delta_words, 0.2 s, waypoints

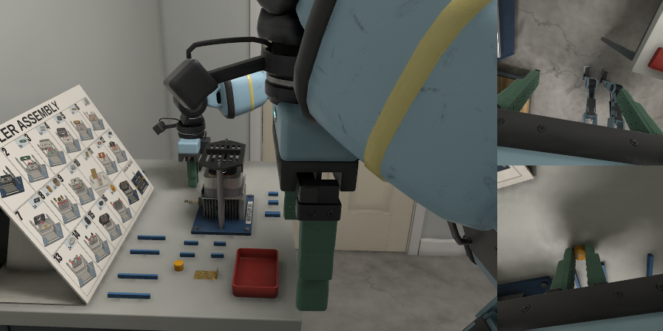R -141 455 975, -1 100 0, 5 0 100, 15. L 43 190 288, 0 100 0, 1 0 100, 110. Base. Camera 471, 0 39 92, 100 0 0

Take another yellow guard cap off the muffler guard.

R right 1 down 1 close 15 L right 0 B500500500
